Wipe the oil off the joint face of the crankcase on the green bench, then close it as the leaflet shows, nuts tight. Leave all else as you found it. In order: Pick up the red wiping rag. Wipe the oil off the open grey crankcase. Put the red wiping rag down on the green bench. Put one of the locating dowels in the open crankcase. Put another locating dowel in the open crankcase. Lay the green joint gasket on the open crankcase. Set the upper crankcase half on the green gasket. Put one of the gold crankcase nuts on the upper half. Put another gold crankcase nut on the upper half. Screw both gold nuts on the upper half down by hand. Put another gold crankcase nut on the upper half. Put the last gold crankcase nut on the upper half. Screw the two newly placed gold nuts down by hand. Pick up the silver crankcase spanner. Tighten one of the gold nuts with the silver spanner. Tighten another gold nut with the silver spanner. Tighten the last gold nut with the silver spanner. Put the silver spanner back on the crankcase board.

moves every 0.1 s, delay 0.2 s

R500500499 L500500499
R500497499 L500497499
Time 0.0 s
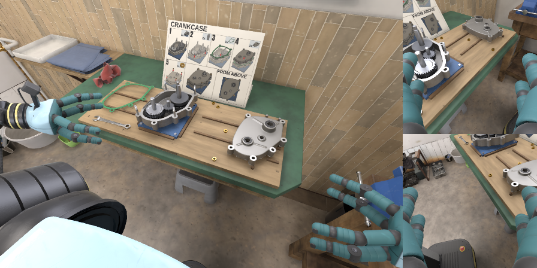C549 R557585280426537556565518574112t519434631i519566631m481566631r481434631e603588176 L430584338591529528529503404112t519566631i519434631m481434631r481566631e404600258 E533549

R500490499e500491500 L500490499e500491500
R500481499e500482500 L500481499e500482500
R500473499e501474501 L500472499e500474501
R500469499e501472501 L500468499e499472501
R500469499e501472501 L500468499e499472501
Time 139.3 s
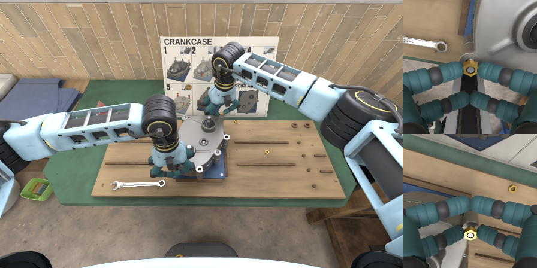C555 R515625362498600508598500520000t519494610i519507609m481515609r481486609e570565302 L479625305501600491599500511011t519514609i519487609m481493609r481507610e405572291 E500555

R509499497500554500500t500502498i500498498m500496498r500504498 L492500501501554500500t500495497i500508495m500505495r500494495
R509499496500556500500t500502499 L492499502501556500500m500505496
R508499494500556500500 L493499504501556500500t500495497i500507496
R507499493500556500500 L493499505500556500500
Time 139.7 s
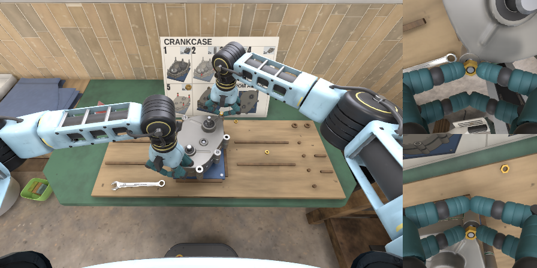C555 R519625361503600508589501454000t519494608i519507608m481514609r481488609e571566302 L476625305496600493584500446008t519513608i519488609m481494607r481506608e404569292 E500555

R506499491500557500500 L495499506500557500500
R505499491500557500500 L496499507500557500500
R504499490499557500500 L497499507500557500500
R502499490499555500500 L498499507500555500500
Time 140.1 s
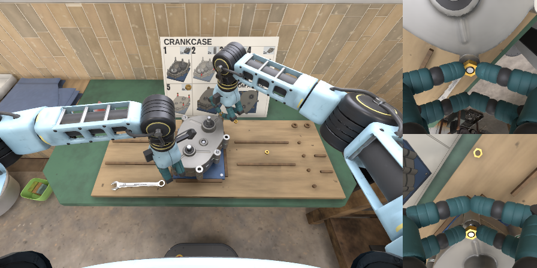C555 R521625359507600504541501409000t519494608i519507608m481514609r481488609e571567301 L474625308492600497533500405008t519512608i519488609m481494607r481506608e404566292 E500555

R501499490499549500500 L500499506500549500500
R499499492500540499500 L501499505500540500500t500497499i500506496m500504498r500496498
R499499494500526499500t500498500i500501500m500498499r500501499 L501499502500526500500t500499499i500502498m500501499r500499499
Rt500493501i500506501m500501500r500498500 Lt500501500i500499500m500499500r500501500
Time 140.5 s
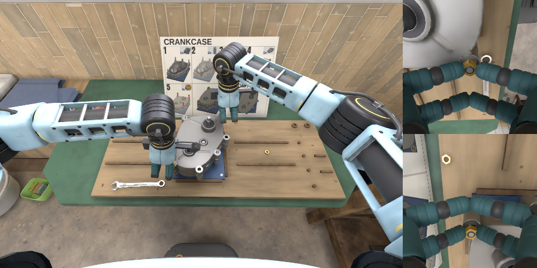C555 R522625356508600500491500400000t519494608i519507608m481514609r481488609e571569301 L473625311492600501482499402008t519512608i519488609m481494607r481506608e404564293 E500555

Rt500490501i500509501m500503500r500495501 Lt500503500i500497500m500497500r500503500
Rt500491500r500495500 Lt500505500i500496500m500495500r500505500
Ri500506500
Lt500501500i500497500
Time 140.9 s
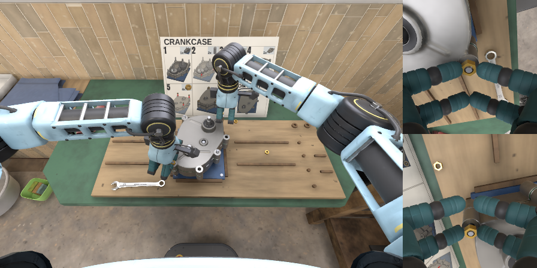C555 R522625356508600499479500402013t519485609i519514609m481516609r481485609e570569301 L474625311492600502471499404014t519515609i519485610m481491608r481508608e404564293 E500555

Li500499499m500495500r500506500
R500499499500498500500 L500499499501498500500m500495501
R500496501500487500500r500501500 L500496497501487500500r500505501
R500493503500472500500 L500494495500472500500t500501500i500501500
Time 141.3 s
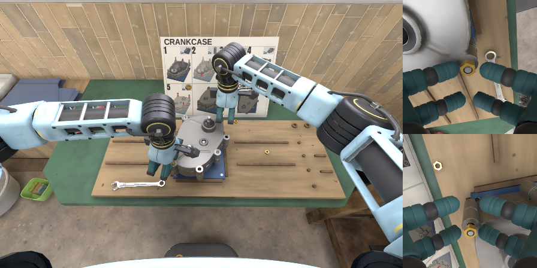C555 R521625356508600499480500402018t519483609i519517609m481517609r481483609e570569301 L474625311492600502472500404018t519516609i519482609m481486608r481514608e404564293 E500555

R500494506500455500500 L500494491500455500500
R499496508500443500500 L501497489500443500500
R497498509500436500500 L503499489500436500500e501505499
R495499509500433500500 L505499489500433500500
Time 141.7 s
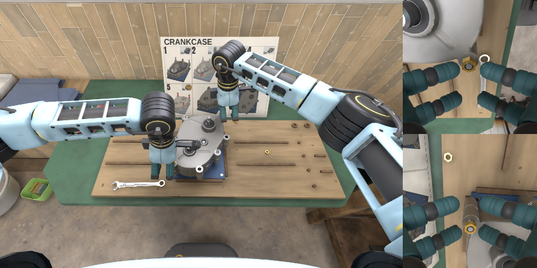C555 R521623358508600502524500403018t519483609i519517609m481517609r481484609e570567302 L474623309492600499516500401018t519517609i519483609m481484609r481516609e404565293 E500555

R493499507501432501500 L507500490500432500500
R492499505501432501500 L508500491500432500500
R491499503501432501500 L510499494500432500500
R490500502501434500500 L511500495499434500500
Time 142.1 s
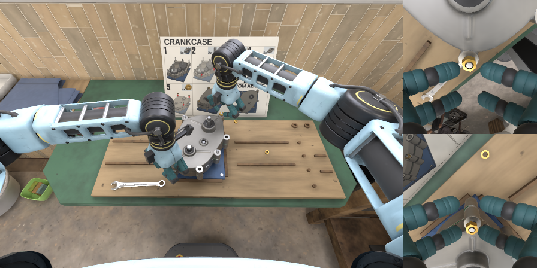C555 R519623361504600507586500449018t519483609i519517609m481517609r481484609e570565302 L476623306496600493582500442018t519517609i519483609m481484609r481516609e404567292 E500555

R490503500501441500500 L510503497500442500500
R492505499500452500500 L508506498500452500500
R495505498500470500500 L505505499500470500500
L503503499500485500500
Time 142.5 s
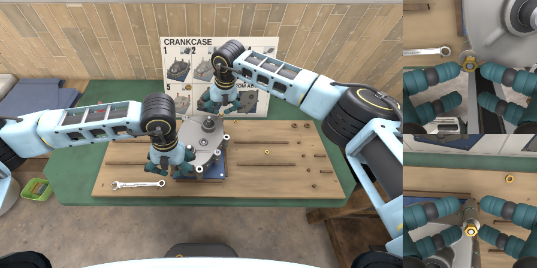C555 R515624362498600508598500519018t519483609i519517609m481517609r481484609e570564302 L479624305501600491600500510018t519517609i519483609m481484609r481516609e404571292 E500555

hold
hold
R501499499500500500500
hold
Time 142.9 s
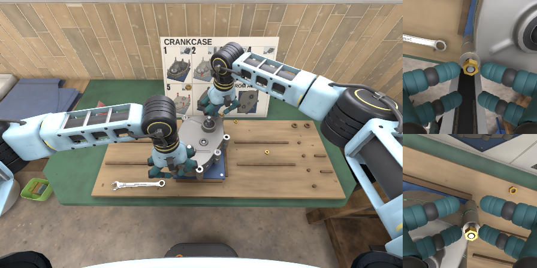C555 R515625362497600508595500531018t519483609i519517609m481517609r481484609e570564302 L480625305502600492597500523018t519517609i519483609m481484609r481516609e404572291 E500555

hold
R503496499500513500500 L500499500t500495500i500505500m500505500r500495500
R506493499500528500500
R509493499500545500500 L500499500i500505500r500495500
R510496498500555500500 Lt500501500i500505500m500505500r500495500
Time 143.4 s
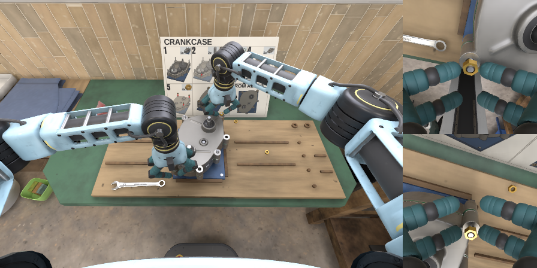C555 R516624362498600508598500519018t519483609i519517609m481517609r481484609e570564302 L480625305502600492597500523012t519514609i519486609m481487609r481514609e405572291 E500555

R509502496500554500500 Li500500499m500505501r500495500
R507505496501546500500t500505500i500495500m500495500r500505500 L499500499500502501500r500495500
R505505497500530500500 L498500499500512501500i500499499m500505500r500495500
R503503498500517500500t500505500i500495500m500495500r500505500 L496500499500524500500t500499499i500503499m500501499r500499499
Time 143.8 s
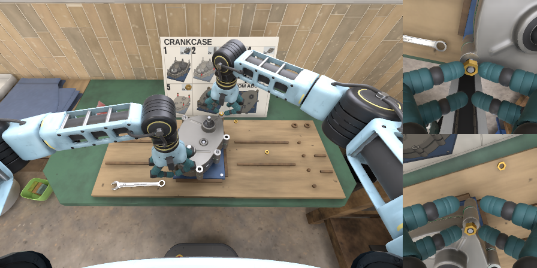C555 R519624361503600508591500459017t519484609i519517609m481516609r481484609e571565302 L480625305502600492598500522012t519515609i519487609m481492609r481508609e405572291 E500555

R503501498500515500500t500505500i500495500m500500499r500505500 L494499499500538500500t500497498i500506497m500503497r500498497
R503500496500521500500t500505500i500495500r500500499 L492499500500548500500t500495497i500508495m500505495r500496495
R504500495500532500500t500505500i500495500r500499499 L492499502500554500500
R505500494500540500500t500505500i500495500 L492499503500556500500i500507496r500495497
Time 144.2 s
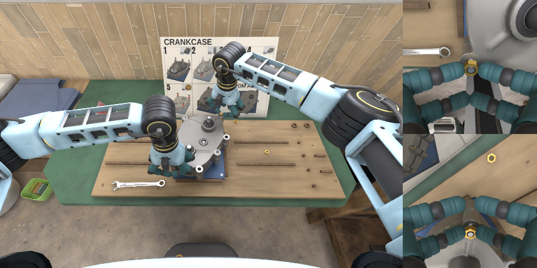C555 R520625361505600507579501439004t519490609i519510609m481514609r481488610e571565302 L478625305499600492599500485010t519514608i519488609m481494608r481506608e404570292 E500555

R505500492500546500500t500501500i500499500r500501500 L493499504500556500500t500496498
R504499491500548500500t500500499i500498498m500497498r500504498 L494499505500556500500
R503499491500549500500i500499498r500504499 L495499506500557500500
R502499491500547500500i500498498m500496498r500505498e496508499 L496499507500557500500
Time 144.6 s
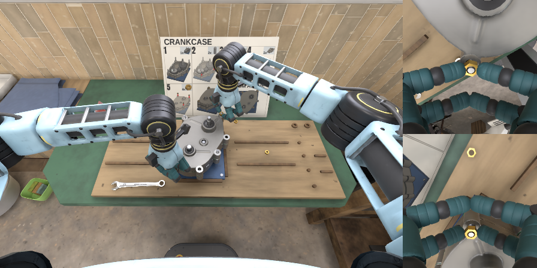C555 R521625359507600504539501408000t519493609i519508609m481515609r481487609e571566302 L475625307494600494568500427009t519513608i519489609m481494607r481506607e404567292 E500555

R502499492500542500500t500502498i500496496m500493496r500506496 L497499507500557500500
R501500493499534500500t500503498i500495496m500493496r500507496 L499499507500555500500
R501499495500522500500t500500499i500499498m500495497r500504497 L500499506500549500500
R500499497500508500500t500494501i500506501m500500499r500498500 L501499505500540500500t500497499i500506497m500503498r500497498
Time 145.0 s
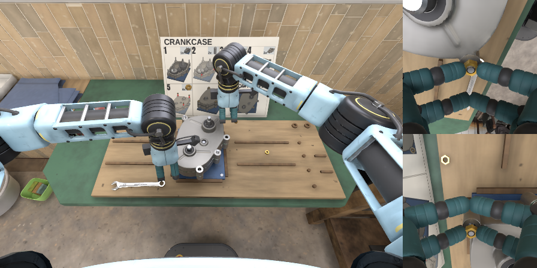C555 R522625356508600500489501401000t519494607i519506607m481514609r481489608e571569301 L473625310491600499508500400009t519513608i519488609m481494607r481506607e404564293 E500555

R501496500500490500500t500490502i500510502m500503501r500494501 L501499502500526500500t500499499i500502498m500501499r500499499
R501493503500473500500i500510502 L501499500500510500500t500501500i500499500m500499500r500501500
R500493506500455500500m500503500r500495500 L500496497500490500500t500504500i500497500m500497500r500503500
R498496508500443500500t500498500r500498500 L499494494501473500500t500505500i500496500m500496500r500505500
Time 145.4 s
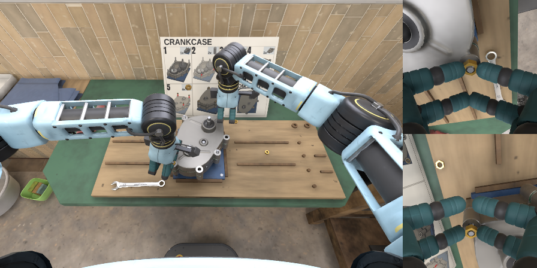C555 R522624357508600500499500400014t519485609i519515609m481516609r481484609e571568301 L474625311492600502473499404011t519514609i519487610m481493608r481507608e404563294 E500555

R496498509500435499500m500501500 L500494491501455500500i500497499r500504500
R495499508500433499500 L501497489501443500500t500499500m500494500r500506500
R493499507501432500500 L503499489500436500500t500498500m500494501r500506501
R492499505501432501500m500499500 L505500489500433500500t500499500m500494501
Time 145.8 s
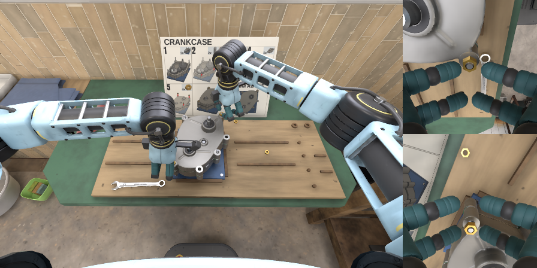C555 R521623360507600505560500420017t519484609i519517609m481517609r481483609e570565302 L474623309492600499516500401018t519518609i519484609m481489608r481511608e404564293 E500555

R491500503501432500500 L507499490500432500500e501507499
R490500501500434500500 L509499491500432500500r500502501
R490502500500442500500 L510499493500433500500
R492505499500452500500t500505500i500495500m500495500r500505500 L510500495500434500500
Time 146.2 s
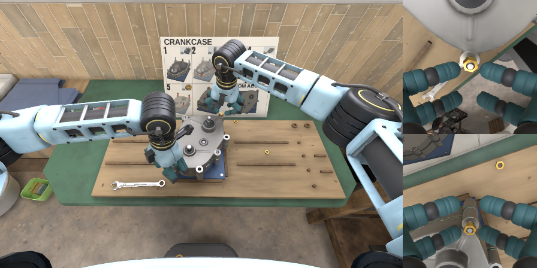C555 R517623362501600508599500488018t519483609i519517609m481517609r481483609e571564302 L476623306495600493582500442017t519517609i519484609m481484609r481516609e404567293 E500555

R495505498500470501500 L510503497500441500500
R499503498500488501500t500505500i500495500m500495500r500505500 L508506499500452500500
R502500499501507501500t500505500i500495500m500501500r500505500 L505506499500470500500
R504500500501523500500t500505500i500495500m500501500r500500499
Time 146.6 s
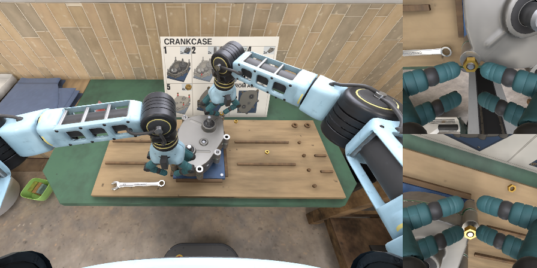C555 R515624362497600508595500530009t519488609i519513609m481513609r481487609e570564302 L479624305501600491600500510017t519517609i519483609m481483609r481516609e405570292 E500555

R507500500500538500500t500505500i500495500r500500499 L501501499
R509500499500548500500t500505500i500495500
R510500497500554500500t500500499i500499499m500499499r500501499
R510499496500556500500t500501499i500498498m500496498r500504498
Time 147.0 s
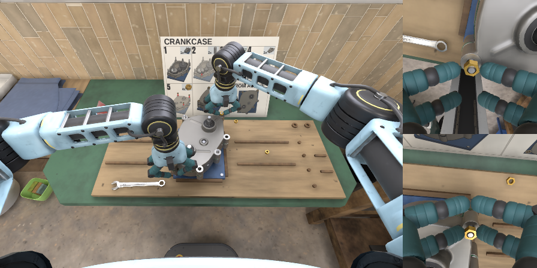C555 R517625362500600509600500494000t519494609i519508609m481514609r481486609e571564302 L480625305502600491598500522017t519517609i519483609m481483609r481516609e405571292 E500555

R509499494500556500500r500505498
R507499493500556500500t500503498i500496497m500494497r500506497
R506499492500557500500t500504497i500494496m500493496r500507496
R505500491500557500500t500502498i500496497m500495497r500505497
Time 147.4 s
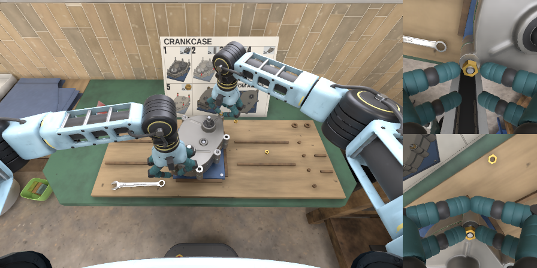C555 R520625361505600507575501434000t519494608i519507608m481513609r481489608e571565302 L480625305502600491598500522017t519517609i519483609m481483609r481516609e405571292 E500555

R504500490500557500500t500501500i500499499m500497499r500502499
R502499490500555500500
R501499491499549500500t500500499
R500500492499540500500t500500499i500499499
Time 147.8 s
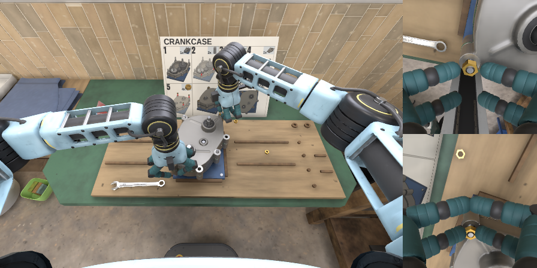C555 R522625358508600502517501401000t519494609i519507608m481513609r481488609e571567302 L480625305502600492598500522017t519517609i519483609m481483609r481516609e404571292 E500555

R500500495499525500500
R499500497500512500500 L500499499500499500500
R500500499500504500500t500501500
R500500499
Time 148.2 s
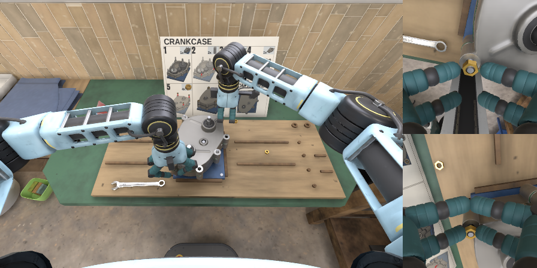C555 R522625356508600499481500402000t519494608i519507608m481513609r481488609e571568302 L480625305502600491598500522017t519517609i519483609m481483609r481516609e405571292 E500555

hold
Rm500497498
Rt500498500i500501500m500498498r500501499
R500499499t500493501i500506501m500501499r500498500
Rt500490501i500509501m500503500r500495501
Rm500503500r500495500
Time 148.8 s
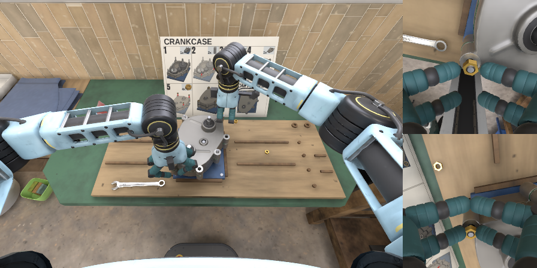C555 R522625356508600499480500402001t519492609i519508608m481514609r481488609e571568302 L480625305502600491597500523017t519517609i519483609m481483609r481516609e404571292 E500555

Rt500495500m500503500 L500500499
Rm500501500
hold
R500499499500498500500i500501500
R500496501500487500500
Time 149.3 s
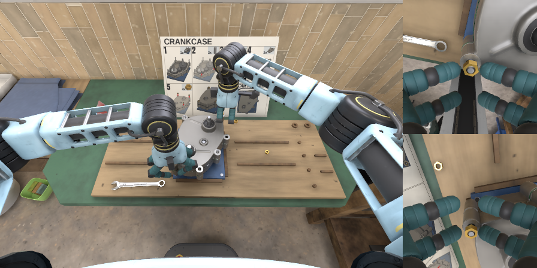C555 R522625356508600499480500402017t519483609i519516609m481517609r481483609e571568301 L480625305502600491597500523017t519517609i519483609m481483609r481516609e405571292 E500555

R500494504500472500500
R500494506500455500500
R499497508501443500500
R497498508501436500500
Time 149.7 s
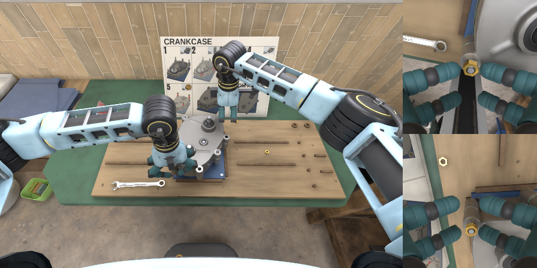C555 R522623357508600500507500400018t519483609i519517609m481517609r481483609e571566302 L480625305502600491597500523017t519517609i519483609m481483609r481516609e405571292 E500555

R495499508501433500500
R493499507500432500500
R492499506500432500500
R490499504501432500500
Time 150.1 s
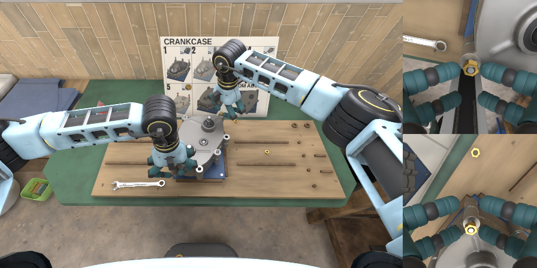C555 R520623361505600506575500433018t519483609i519517609m481517609r481483609e571564302 L480625305502600491597500523017t519517609i519483609m481483609r481516609e404571292 E500555

R490500501501434500500
R491503499501441500500
R492505498500452500500
R496505498500470500500
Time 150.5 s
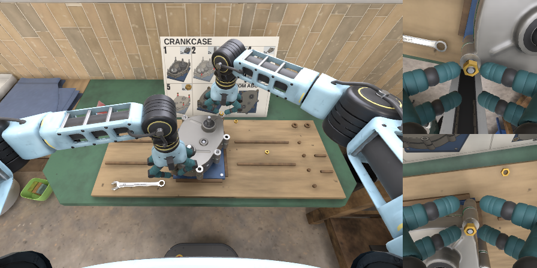C555 R516623362500600508600500505018t519483609i519517609m481517609r481483609e570563303 L480625305502600491597500523017t519517609i519483609m481483609r481516609e405571292 E500555

hold
hold
hold
hold
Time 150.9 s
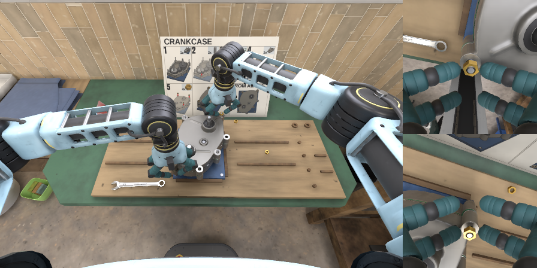C555 R515625362498600508595500531018t519483609i519517609m481517609r481483609e570563303 L480625305502600491597500523017t519517609i519483609m481483609r481516609e405571291 E500555

hold
R500499499t500505500i500495500m500495500r500505500 L500499499501501500500t500495500i500505500m500505500r500495500
R500499499500502501500 L500499499501503500500
R501499499500511501500t500505500i500495500m500495500 L499499499501512500500i500505500r500495500
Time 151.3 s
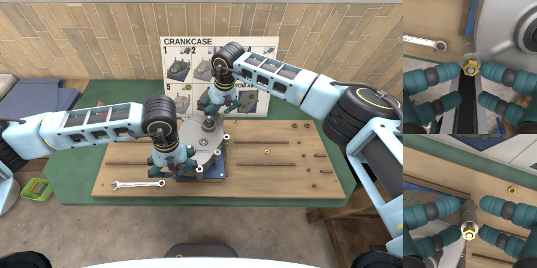C555 R515625362498600508595500531016t519484609i519516609m481516609r481483609e570564303 L480625305502600492597500523016t519516609i519484609m481484609r481516609e405571292 E500555

R504499499500523501500t500505500i500495500m500495500r500505500 L497500498500523500500t500501500m500505500r500495500
R506499499500538500500t500505500i500495500m500500499r500499500e498505499 L494500499500537500500i500499500m500505500r500495500
R508500498500548500500t500505500i500495500r500499500 L492500500500548500500i500499500m500505500r500495500
R509500497500554500500t500505500i500495500 L491500501500554500500m500505500r500495500
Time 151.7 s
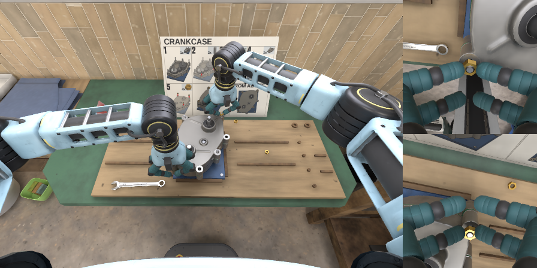C555 R516625362498600508600501509003t519491609i519510609m481512610r481488609e571564302 L479625305500600492600500500010t519514609i519488609m481490609r481510609e404570292 E500555

R509500496500556500500t500500499i500499499m500498499r500502499 L492499502500556500500t500499500i500501499m500500499r500500499
R508499494500556500500t500501498i500497498m500495498r500505498 L493499504500556500500t500497499i500505498m500502498r500498498
R508499493500556500500 L493499505500557501500t500495498i500507496m500504496r500496496
R507499492500557499500t500503498i500496497m500493497r500506497 L494499506500557501500t500495497i500508495m500506496r500494496
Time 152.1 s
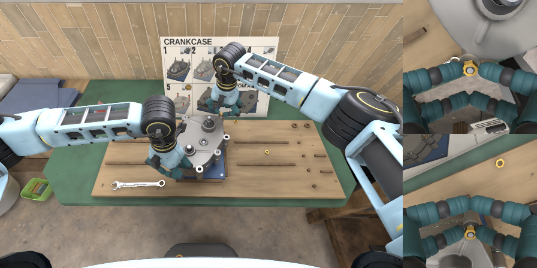C555 R520625361504600507580501440000t519493608i519507609m481512609r481488609e571566302 L475625306495600494574500433010t519514609i519488609m481493608r481507608e404567292 E500555

R506499491499557500500t500504498i500495496m500492496r500508496 L496499507500557501500m500505497
R504499491499557500500t500501500i500499499m500496499r500503499 L498499507500557500500i500508496m500505497
R503499490499555500500 L499499507500555500500
R501500491500549500500m500496498 L500499506500549500500i500508495
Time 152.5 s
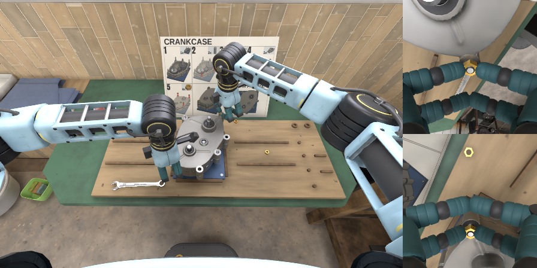C555 R521625358507600503533501406000t519494608i519506608m481512610r481488609e571567301 L474625309492600498524500403008t519512608i519488609m481494607r481506608e404565293 E500555

R500500492500540500500t500500499i500499499m500496497r500503498 L501500505500540500500i500506496r500496497
R500499495500526500500t500497500i500502500m500498498r500501499 L501500502500526500500t500499500i500503498m500500499r500499499
Rt500492501i500507501m500502499r500497500 Lt500503502i500498500m500494501r500506501
Rt500490501i500511501m500505500r500495500 Lt500505502i500494500m500490501r500511501
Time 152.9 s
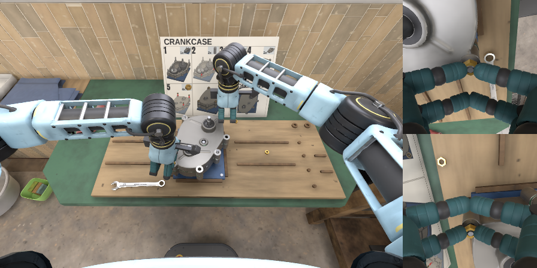C555 R522625356507600499483501401000t519493608i519507608m481512609r481488609e571568301 L474624311492600502474500403006t519511607i519489608m481494608r481506608e404563294 E500555

Rt500491501r500495500 Lt500505501i500495500m500490501
Rt500495500m500504499 Lt500504501i500496500m500493501
Rt500499500i500502500
Rm500501500 Li500499500
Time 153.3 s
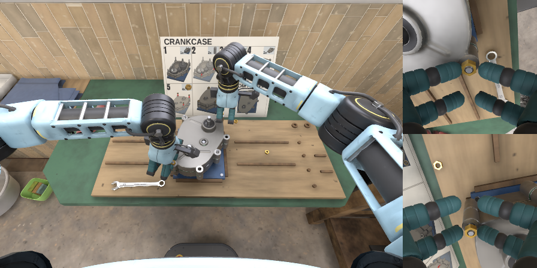C555 R522625356507600499480500402018t519483609i519517609m481516609r481484609e571568301 L474625311492600502471500404016t519516609i519484609m481484609r481515609e404563294 E500555

R501499499500498500500 L500499499500498500500
R501497501500487500500 L500496497500487500500
R501494503500472500500 L500494495500472500500
R500494506500455500500 L500494491501455500500
R498496508501443500500 L501497489501443500500
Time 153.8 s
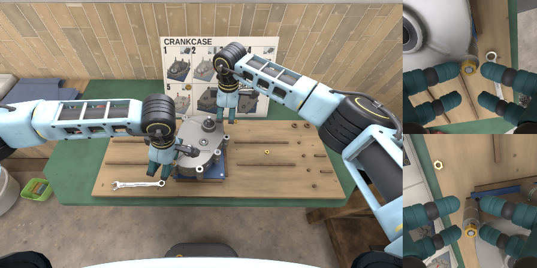C555 R522624356507600499487500401018t519483609i519517609m481517609r481483609e571568301 L474624311492600502478500402018t519517609i519483609m481483609r481516609e404563294 E500555

R496499508501436500500 L503499488500436500500
R495499508501433500500 L505500489500433500500e501507499
R493499507501432500500 L507500491500432500500
R492499506501432500500 L508500492500432500500
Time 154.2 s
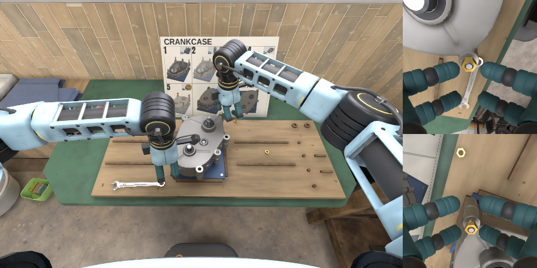C555 R521623359506600504551500414018t519483609i519517609m481517609r481483609e571565302 L474623308493600497543500410018t519517609i519483609m481483609r481516609e404565293 E500555

R490499503501432500500 L510500493500432500500
R490499501501434500500 L510500495500434500500
R491502499501441500500 L510503497500441500500
R493506499501452500500t500505500i500495500m500495500r500505500 L508505498500452500500t500495500i500505500m500505500r500495500
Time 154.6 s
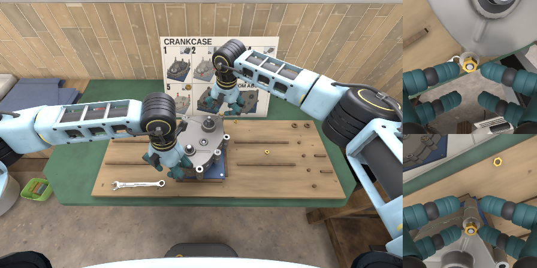C555 R518623362501600508597500478018t519483609i519517609m481517609r481483609e570564302 L477623305497600492595500469018t519517609i519483609m481483609r481516609e404568292 E500555

R496506498500470500500 L505505499500470500500
R498503499500488500500t500505500i500495500m500495500r500505500 L502503499500488500500t500495500i500505500m500505500
R501500499500507500500t500505500i500495500m500495500 L499501499500507499500t500500499i500505500m500505500r500495500
R504500499500523500500t500505500i500495500m500495500r500499500 L496500499500523500500t500501500i500505500m500505500r500495500
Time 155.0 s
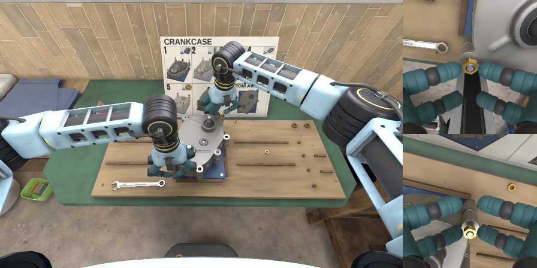C555 R515625362497600508596500529010t519487609i519514609m481514609r481486609e570564302 L480625305501600492598500521011t519514609i519486609m481487609r481513609e405571292 E500555

R507500499500538501500t500505500i500495500m500500499r500499500 L494500499500538500500i500501500m500505500r500495500
R509500499500548501500t500505500i500495500 L492500500500548500500i500499500m500505500r500495500
R509500498500554500500t500500499i500499499m500498499r500502499 L492500501500554500500t500499500i500501500m500500499r500500499
R509500496500556500500t500501498i500497498m500494498r500505498 L492500503500556500500t500497499i500505498m500502498r500498498
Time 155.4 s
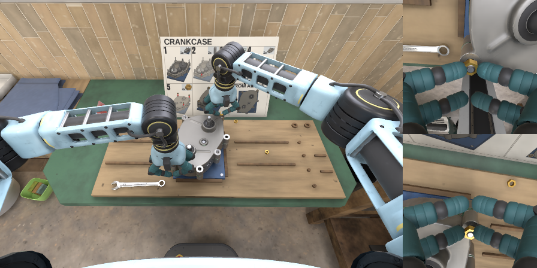C555 R517625362500600508600501494000t519493610i519508610m481512609r481486609e571564302 L478625305499600492599500485010t519514609i519488609m481493609r481507609e404569292 E500555

R508500495500557500500t500503497i500495496m500491496r500508496e498505499 L493500504500557500500t500495497i500508496m500504496r500496496
R508499493500557500500t500504497i500494495m500491495r500508495e498507499 L493500505500557500500i500508495m500506496r500495496
R506499492500557500500i500495496r500506496 L495499506500557500500
R505499491499557500500t500499501i500501500m500497499r500501500 L496499507500557500500t500497498i500508495r500496497
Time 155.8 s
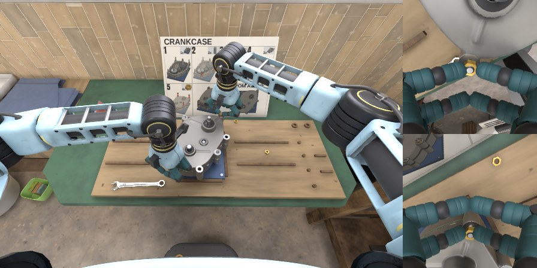C555 R520625361504600507580501440000t519495608i519505608m481509608r481490608e571566302 L475625306495600494574500433005t519511608i519491609m481494607r481506607e404567293 E500555

R503499490499557500500t500498501i500502501 L498499507500557500500i500507496m500504498r500496498
R502500490499555499500i500502500 L499499507500556500500
R500500491500549499500t500499499i500501499m500495497r500501499 L500499506501549500500
R499500492500540499500i500499498m500494496r500503498 L501500504501540500500i500505497m500503498
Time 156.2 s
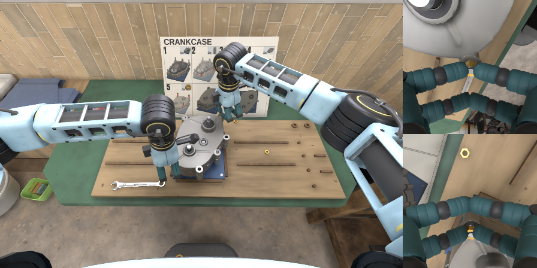C555 R522625358507600502525501403000t519494608i519506608m481510610r481490608e571568301 L474625309492600499516500401002t519510607i519492608m481496607r481505606e404564293 E500555

R500500494500526500500t500498499i500501499m500497497r500501499 L501500502500525501500t500499500i500500499m500499499r500502500
Rt500492501i500507501m500503499r500496501 L501500500500513501500t500503501i500496501m500494500r500505500
Rt500489502i500511503m500507500r500493502 Lt500505501i500494501m500492500r500507500
Ri500510502m500507500 L500501498t500508501i500493500m500491500r500508500
